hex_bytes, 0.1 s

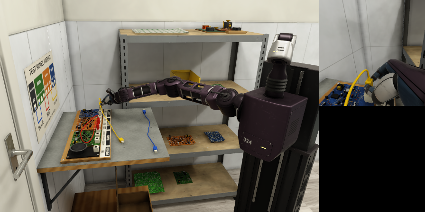R -324 516 1294, -75 66 1, -11 -14 98, 0, tips 18 35 100, 13 57 106, 5 38 53, -8 36 47, -18 35 43. Base. Camera 1434, 1 37 93, 100 -2 0

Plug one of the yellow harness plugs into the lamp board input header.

81B8097FA81A806820FFF800800800800800800800800800800800800800800800800800800
